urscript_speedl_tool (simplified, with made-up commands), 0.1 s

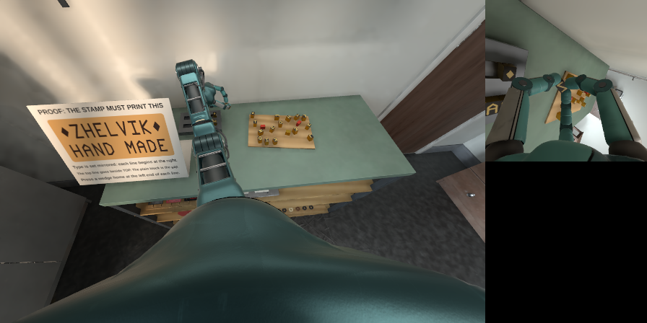R -78 503 609, 65 66 39, 74 -66 -13, 14, tips 0 -19 152, 6 4 146, -17 10 152. Base. Camera 599, 0 86 51, 100 0 0

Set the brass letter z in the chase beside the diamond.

speedl(in_tool([-0.027, -0.068, -0.059, 0.18, -0.63, 1.11]), a=5)
rq_move(255)
set_thumb([0.000, 0.000, 0.000])
set_index([0.000, 0.000, 0.000])
set_middle([0.000, 0.000, 0.000])
set_base([0.000, 0.000, 0.00])
